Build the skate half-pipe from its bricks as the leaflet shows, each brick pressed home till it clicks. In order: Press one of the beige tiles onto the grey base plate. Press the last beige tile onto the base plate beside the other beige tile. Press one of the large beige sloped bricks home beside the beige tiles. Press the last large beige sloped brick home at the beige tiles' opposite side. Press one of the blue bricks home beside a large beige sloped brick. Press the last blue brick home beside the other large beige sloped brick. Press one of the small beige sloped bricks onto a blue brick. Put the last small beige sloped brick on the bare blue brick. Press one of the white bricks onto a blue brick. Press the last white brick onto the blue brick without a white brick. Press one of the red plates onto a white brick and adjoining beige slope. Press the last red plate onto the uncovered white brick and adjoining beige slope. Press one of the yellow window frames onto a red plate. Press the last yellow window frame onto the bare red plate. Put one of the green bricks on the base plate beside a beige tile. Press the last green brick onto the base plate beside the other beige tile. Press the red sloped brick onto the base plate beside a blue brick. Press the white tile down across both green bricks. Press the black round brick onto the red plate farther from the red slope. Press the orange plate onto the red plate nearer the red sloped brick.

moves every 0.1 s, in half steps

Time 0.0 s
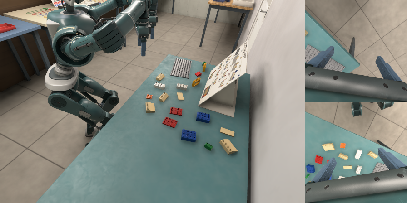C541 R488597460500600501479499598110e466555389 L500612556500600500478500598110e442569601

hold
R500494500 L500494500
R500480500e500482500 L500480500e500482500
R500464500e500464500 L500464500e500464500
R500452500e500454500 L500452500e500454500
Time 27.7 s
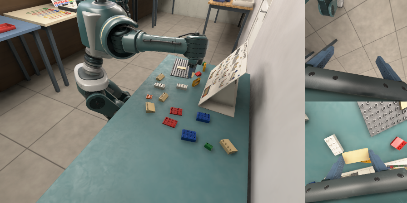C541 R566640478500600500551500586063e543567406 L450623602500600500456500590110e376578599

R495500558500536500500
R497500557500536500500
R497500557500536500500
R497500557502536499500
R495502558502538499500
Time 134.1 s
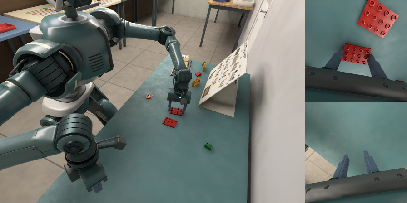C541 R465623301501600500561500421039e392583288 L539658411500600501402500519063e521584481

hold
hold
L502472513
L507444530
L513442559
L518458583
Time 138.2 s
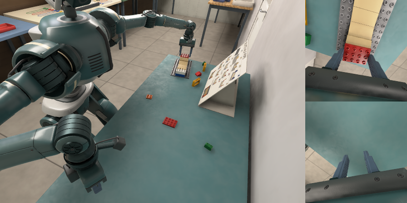C541 R465623300501600500561500421039e392583288 L567646551501600501403501525063e497578529

L498540501500500503500
L498542501
L500532500
L500516500
L500500500
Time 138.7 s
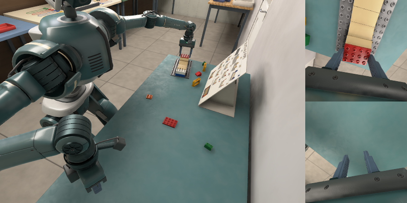C541 R465623301501600500561500421039e392583288 L567647551500600500403500525063e497579528

L498496501
hold
hold
hold
L502498499500500500510
L500498497500500500508
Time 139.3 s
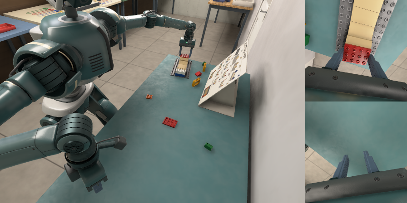C541 R465622301501600500561500421039e392583288 L567647551500600501403499525065e497578529

hold
hold
hold
hold
L498470494
L494444482500500500511
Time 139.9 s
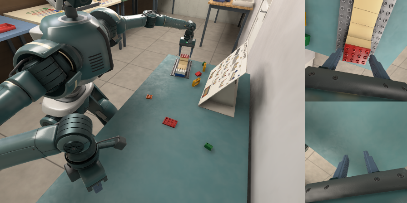C541 R465623301501600500561500421039e392583288 L567645550499600501403499525071e496577529

L485448449500502500500
L478472415
L475488397500504500500
L474494396
L474496396498502501500
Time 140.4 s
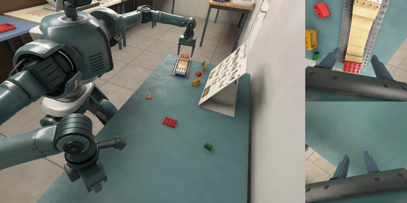C541 R465623301501600500561500421039e392583288 L562637532500600501404500527082e488574536

L474496396498504501500
L473498394
L473500394498504501500e509496491
L474502396e515494487
L474502396498502501500e521496485
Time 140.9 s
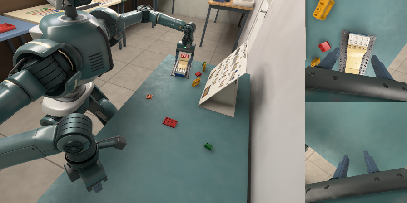C541 R465623301501600500561500421039e392582288 L555636502500600501405499530082e489573535

L471502395498504501500e525496480
L473502394
L474502396500504500500
L474504396
L472504397500504500500
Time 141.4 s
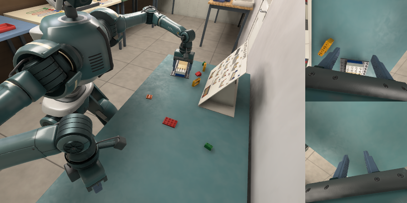C541 R465623301501600500561500421039e392583288 L549637474500600501405499532082e498573527

L472506397
L473506398497504500500
L475508397e545500440
L475508397500504500500e545498436
L474508396500504500500e545500426
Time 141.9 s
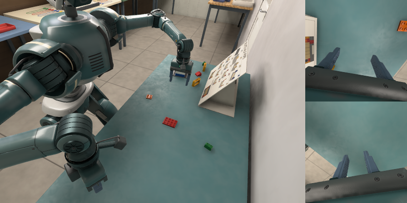C541 R465622301501600500561499421039e392582288 L542638446500600501406500535082e511573513

L472510397
L472510397498502501500
L473512398500504500500
L473516398500504500500
L473518398
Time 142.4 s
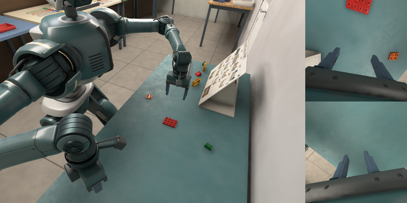C541 R465623301501600500561500421039e392583288 L536642419500600501408499538082e520575490

L473522398497504500500
L474528400
L476534406499504498500
L482540427
L488540452500502500500
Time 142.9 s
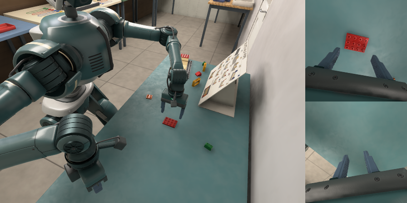C541 R465623301501600500561500421039e392583288 L530650394500600501409500541082e522581466

L495526479
L498510494
hold
hold
L500510500
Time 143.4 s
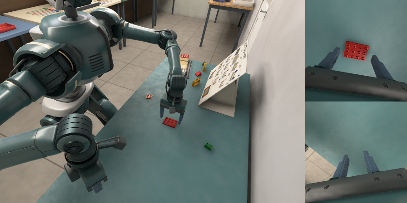C541 R465623301501600500561500421039e392583288 L529653391500600501409500541082e522583463

L502522499500500500488
L502526499
L500520500
L500510500
hold
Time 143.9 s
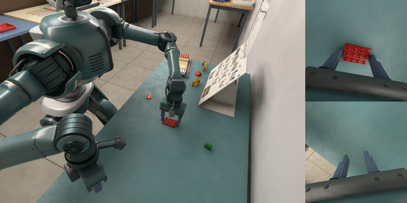C541 R465623301501600500561500421039e392583288 L529658391500600501409500541070e521586463

hold
L500500500500500500485
hold
hold
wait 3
L502468513500500500490
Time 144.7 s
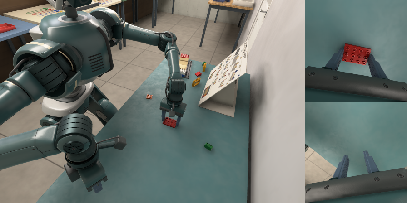C541 R465623301501600500561500421039e392583288 L529658391500600501409500541063e521586463

L508440531500498500500
L516438560500496500500e508454566
L521454586500496500500
L526466600500496500500
L525474603501496502500
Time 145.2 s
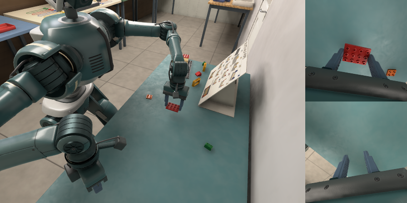C541 R465623301501600500561500421039e392584287 L532646405501600500408501539063e522577481

L525482603501496502500
L526484604501496502500
L527488606501494502500
L526490604500494500500
L525492606500496500500
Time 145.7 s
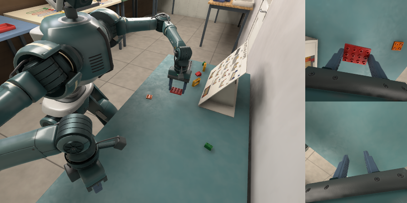C541 R465623301501600500561500421039e392584287 L539641436500600500406500534063e515575505

L526494607500496500500e456490576
L527496606503496500500
L527496606503496500500
L527498606500494500500
L526500604500494500500
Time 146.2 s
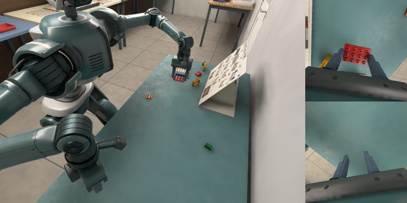C541 R465623301501600500561500421039e392583288 L545640462499600500405499531063e502573524

L527502606
L527504606502496499500
L526506604500494500500
L524510601
L522514585502496499500
